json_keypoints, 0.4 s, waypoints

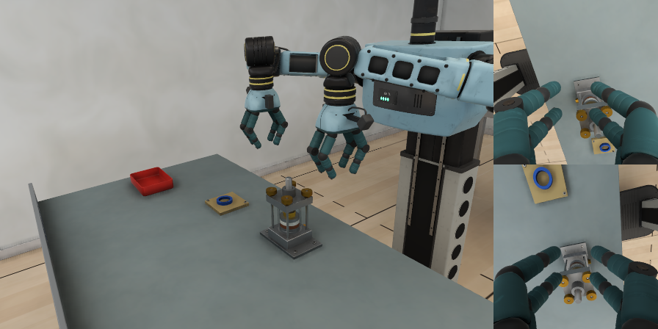R 501 -127 233, -1 0 -100, -98 21 1, 34, tips 19 -25 131, 19 25 131, -19 25 131, -19 -25 131. L 498 127 234, 0 0 -100, 98 -20 0, 34, tips 19 25 131, 19 -25 131, -19 -25 131, -19 25 131. Base. Camera 1025 622 530, -49 -79 -37, -83 55 -6
{"right": {"points": [501.4, -127.0, 353.4, 526.9, -132.6, 233.2, 474.3, -121.4, 233.6], "thumb": [18.6, -24.8, 130.6], "index": [18.6, 25.2, 131.2], "middle": [-18.6, 25.2, 131.2], "ring": [-18.6, -25.2, 131.2]}, "left": {"points": [498.2, 126.6, 354.1, 524.3, 121.2, 234.0, 471.8, 132.1, 234.1], "thumb": [18.6, 24.8, 130.9], "index": [18.6, -25.0, 131.0], "middle": [-18.6, -25.0, 131.0], "ring": [-18.6, 25.1, 131.0]}, "base": [0.0, 0.0, 0.000]}

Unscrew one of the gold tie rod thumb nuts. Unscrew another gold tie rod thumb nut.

{"right": {"points": [548.3, -51.5, 288.6, 574.8, -56.9, 168.7, 521.9, -46.1, 168.6], "thumb": [18.6, -24.4, 130.8], "index": [18.6, 24.6, 131.5], "middle": [-18.6, 24.6, 131.5], "ring": [-18.6, -24.6, 131.5]}, "left": {"points": [496.2, 45.9, 288.3, 522.2, 40.4, 168.2, 469.7, 51.3, 168.3], "thumb": [18.6, 24.5, 131.4], "index": [18.6, -25.4, 131.1], "middle": [-18.6, -25.4, 131.1], "ring": [-18.6, 25.4, 131.1]}, "base": [-0.1, -0.2, 0.000]}
